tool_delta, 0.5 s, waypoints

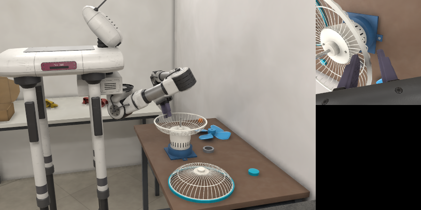R 48 538 1597, 22 88 -42, -45 48 76, 32. Base. Camera 710, 0 29 96, 100 1 0

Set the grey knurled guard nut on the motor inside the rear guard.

R494493468499501504540 B500500500
